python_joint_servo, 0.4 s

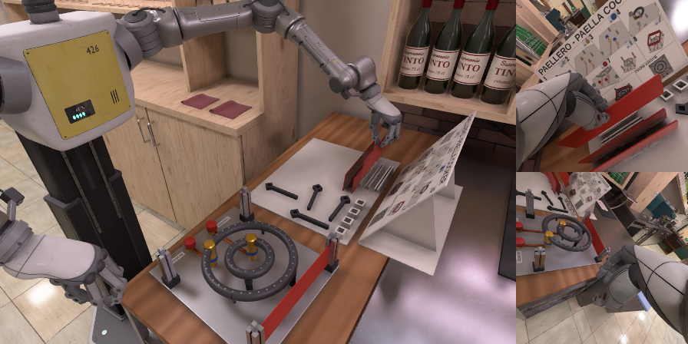R joints 41 97 -63 141 51 -37 43, 487 -321 221, 0 0 -100, 85 53 0, 32, tips 15 27 134, 26 76 135, 7 75 135, -11 43 71. L joints 80 67 -108 75 97 -21 17, 771 489 159, 0 0 -100, -99 16 0, 0, tips 17 -43 134, 26 -58 135, 7 -58 135, -11 -45 61. Torso joints 865. Base. Camera 895 -445 676, -44 69 -58, 86 50 -5
right.servo_j([0.714, 1.699, -1.097, 2.462, 0.883, -0.640, 0.754])
right.gripper.move(0.032)
right.move_thumb(0.015, 0.027, 0.134)
right.move_index(0.026, 0.076, 0.135)
right.move_middle(0.007, 0.075, 0.135)
right.move_ring(-0.011, 0.043, 0.071)
left.servo_j([1.403, 1.178, -1.880, 1.301, 1.689, -0.372, 0.292])
left.gripper.move(0.000)
left.move_thumb(0.017, -0.043, 0.134)
left.move_index(0.026, -0.058, 0.135)
left.move_middle(0.007, -0.058, 0.135)
left.move_ring(-0.011, -0.045, 0.061)
torso.move(0.865)
base.move(0.000, 0.000, 0.000)

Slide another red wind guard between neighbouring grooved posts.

right.servo_j([0.715, 1.698, -1.097, 2.461, 0.885, -0.640, 0.753])
right.gripper.move(0.033)
right.move_thumb(0.014, 0.026, 0.134)
right.move_index(0.026, 0.076, 0.136)
right.move_middle(0.007, 0.076, 0.136)
right.move_ring(-0.011, 0.044, 0.071)
left.servo_j([1.519, 1.234, -1.906, 1.605, 1.564, -0.370, 0.332])
left.move_thumb(0.018, -0.054, 0.131)
left.move_index(0.024, -0.053, 0.133)
left.move_middle(0.006, -0.052, 0.132)
left.move_ring(-0.011, -0.046, 0.060)
